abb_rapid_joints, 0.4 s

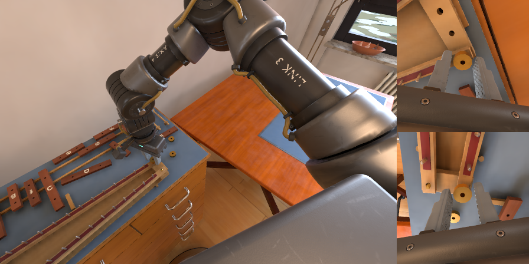R joints 111 -6 -127 99 -48 15 -119, 474 -7 1011, 0 0 -100, 73 68 0, 31. L joints 112 78 -121 134 -79 -4 127, 328 451 1011, 1 0 -100, 32 95 0, 31. Torso joints 830. Base. Camera 121 -29 1522, 60 -25 -76, -39 -92 0
T_ROB_R: MoveAbsJ [111.3,-5.7,-127.0,99.1,-48.4,15.1,-119.3], vmax, fine, tool0;
T_ROB_R: g_MoveTo 31.1;
T_ROB_L: MoveAbsJ [111.8,77.5,-121.2,134.2,-79.5,-4.0,126.7], vmax, fine, tool0;
T_ROB_L: g_MoveTo 31.1;
Set_torso [829.6];
Set_base [0.0,0.0,0.0];

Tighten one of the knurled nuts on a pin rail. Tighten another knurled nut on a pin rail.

T_ROB_R: MoveAbsJ [112.0,-6.1,-128.3,99.2,-46.6,15.5,-138.6], vmax, fine, tool0;
T_ROB_R: g_MoveTo 0.1;
T_ROB_L: MoveAbsJ [113.1,77.2,-122.6,133.9,-79.1,-3.5,146.8], vmax, fine, tool0;
T_ROB_L: g_MoveTo 0.1;
